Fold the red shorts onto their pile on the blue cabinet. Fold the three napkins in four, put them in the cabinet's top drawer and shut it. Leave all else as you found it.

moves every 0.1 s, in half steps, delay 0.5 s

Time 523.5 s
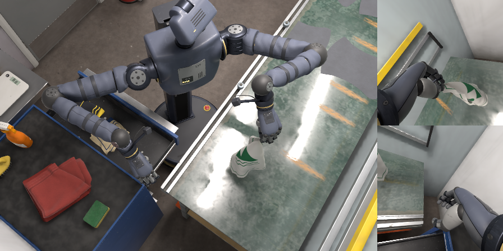C568 R457834338522597502548491413041t515519624i521575626m504575625r487575622l472577610e364784397 L564795362503600492468508594000t516455622i521442625m504445624r488448622l473446609e616772437

B500500575
R500500500 B500500573
B500500568
B500500560
B500500551
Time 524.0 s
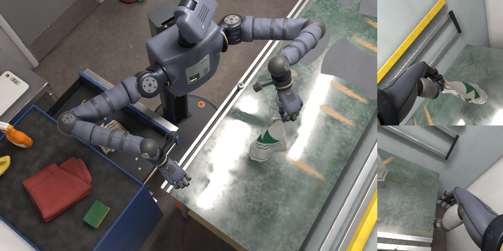C568 R489834335521597508568491427041t515519624i521575626m504575625r487575622l472577610e384785370 L587795384505600493446508584000t516455622i521442625m504445624r488448622l473446609e619772470

L498498499 B500500541
R496500499 B500500529
L499498497 B500500516
R496500499 L498500495
hold
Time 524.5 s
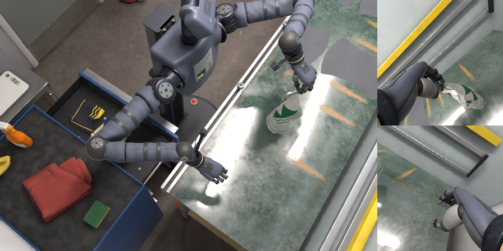C568 R523834340518597513585491447041t515519624i521575626m504575625r487575622l472577610e413785346 L605795414506600495426508567000t515455622i521442625m504445624r488448622l473446609e613772505

hold
hold
hold
hold
hold
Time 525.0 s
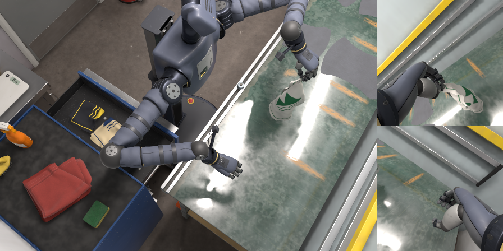C568 R535834345517597515589491456041t515519624i521575626m504575625r487575622l472577610e424785340 L609794425507600495420508559000t515455622i521442625m504445624r488448622l473446609e608772517

hold
hold
hold
hold
hold
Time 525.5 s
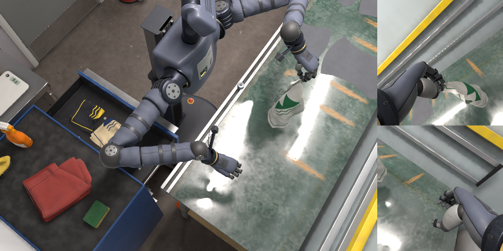C568 R534834344517597515589491456041t515519624i521575626m504575625r487575622l472577610e424784340 L609795425507600495420508559000t515455622i521442625m504445624r488448622l473446609e609772516

hold
hold
hold
hold
hold
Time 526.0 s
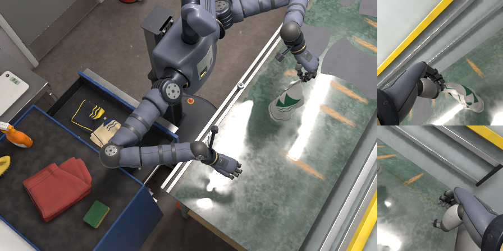C568 R534834344517597515589491456041t515519624i521575626m504575625r487575622l472577610e424784341 L609795425507600495420508559000t515455622i521442625m504445624r488448622l473446609e609772516

hold
hold
hold
hold
hold
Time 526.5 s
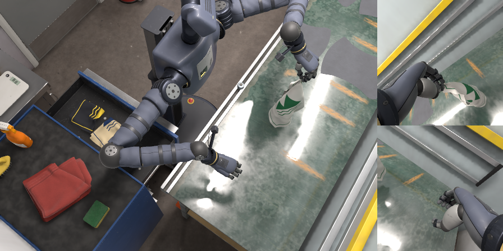C568 R534834344517597515589491456041t515519624i521575626m504575625r487575622l472577610e424784341 L609795425507600495420508559000t515455622i521442625m504445624r488448622l473446609e609772516

hold
hold
hold
hold
hold
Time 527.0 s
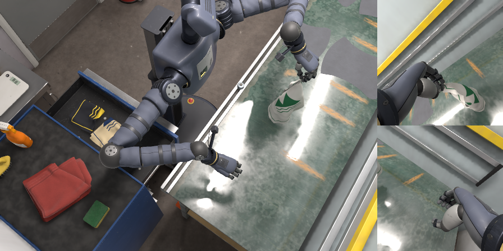C568 R534834344517597515589491456041t515519624i521575626m504575625r487575622l472577610e424784341 L609795425507600495420508559000t515455622i521442625m504445624r488448622l473446609e609772516

hold
hold
hold
hold
hold
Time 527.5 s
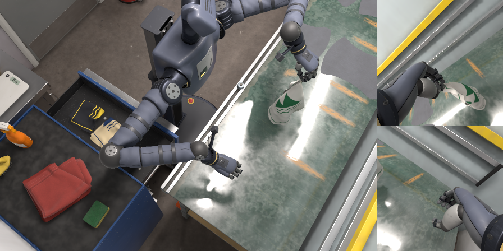C568 R534834344517597515589491456041t515519624i521575626m504575625r487575622l472577610e424784341 L609795425507600495420508559000t515455622i521442625m504445624r488448622l473446609e609772516

hold
hold
hold
hold
hold
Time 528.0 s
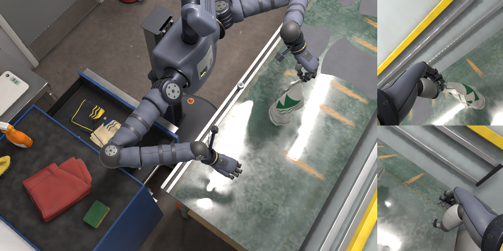C568 R534834344517597515589491456041t515519624i521575626m504575625r487575622l472577610e424784341 L609795425507600495420508559000t515455622i521442625m504445624r488448622l473446609e609772516

hold
hold
hold
hold
hold
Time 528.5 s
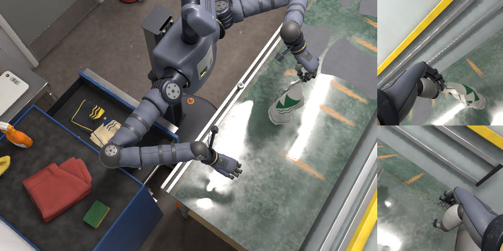C568 R534834344517597515589491456041t515519624i521575626m504575625r487575622l472577610e424784341 L609795425507600495420508559000t515455622i521442625m504445624r488448622l473446609e609772516

hold
hold
hold
hold
hold
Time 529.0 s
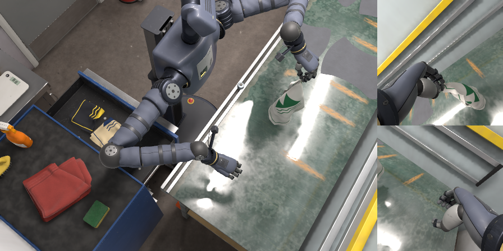C568 R534834344517597515589491456041t515519624i521575626m504575625r487575622l472577610e424784341 L609795425507600495420508559000t515455622i521442625m504445624r488448622l473446609e609772516

hold
hold
hold
hold
hold
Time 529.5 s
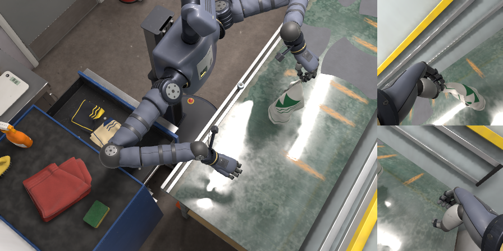C568 R534834344517597515589491456041t515519624i521575626m504575625r487575622l472577610e424784341 L609795425507600495420508559000t515455622i521442625m504445624r488448622l473446609e609772516

hold
hold
hold
hold
hold
